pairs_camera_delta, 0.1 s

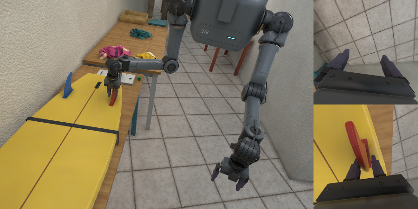R -283 -62 1245, -13 78 62, 99 16 1, 34. L 292 328 819, -13 78 61, 93 31 -19, 94. Base. Camera 855, 13 -78 -61

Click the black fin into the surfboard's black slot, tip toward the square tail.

R: position x=+2 y=-15 z=-12 rotation rx=-0.1 ry=+0.0 rz=+0.1
